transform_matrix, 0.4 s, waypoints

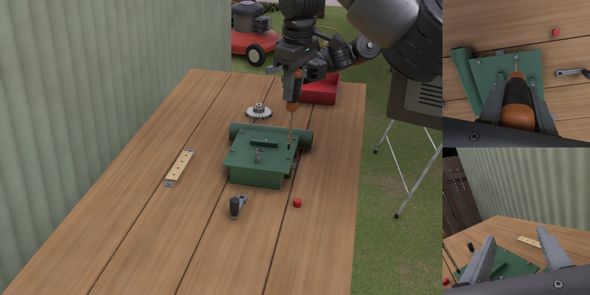R 499 -125 192, 40 92 0, 92 -40 0, 54. L 383 29 224, 4 0 -100, 6 100 0, 29. Base. Camera -101 1060 721, 48 -73 -49, -84 -54 -1
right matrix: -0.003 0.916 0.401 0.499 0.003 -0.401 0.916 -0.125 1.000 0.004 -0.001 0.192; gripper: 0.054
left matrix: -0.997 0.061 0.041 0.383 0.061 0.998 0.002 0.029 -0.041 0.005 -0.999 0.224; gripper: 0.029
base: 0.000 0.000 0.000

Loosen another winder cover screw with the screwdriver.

right matrix: -0.003 0.916 0.402 0.500 0.003 -0.402 0.916 -0.125 1.000 0.004 -0.002 0.191
left matrix: -0.998 0.057 0.040 0.382 0.057 0.998 0.002 0.028 -0.040 0.004 -0.999 0.209; gripper: 0.000
